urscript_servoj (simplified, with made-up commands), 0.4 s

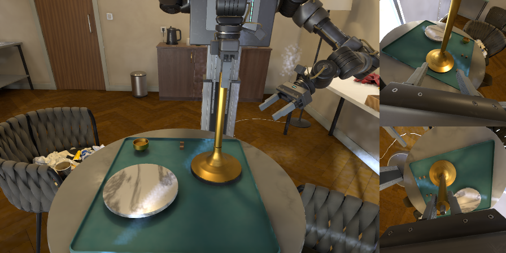R joints 115 2 -122 90 -59 25 -94, 543 -53 1066, 0 0 -100, 100 3 0, 26. L joints 37 45 -50 114 -47 -8 -123, 487 112 955, 27 -79 -55, -95 -32 0, 70. Torso joints 809. Base. Camera 1194 -124 1250, -89 -4 -46, -5 100 2
right: servoj([2.0055, 0.0388, -2.1287, 1.5639, -1.0299, 0.4364, -1.6483])
right: rq_move(195)
left: servoj([0.6461, 0.7848, -0.8676, 1.9852, -0.8228, -0.1448, -2.1554])
left: rq_move(94)
set_torso([0.809])
set_base([0.000, 0.000, 0.0000])

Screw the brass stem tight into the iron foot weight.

right: servoj([1.9159, 0.0794, -1.9659, 1.5352, -1.2145, 0.3537, -0.7124])
right: rq_move(205)
left: servoj([0.6456, 0.7851, -0.8676, 1.9873, -0.8225, -0.1463, -2.1549])
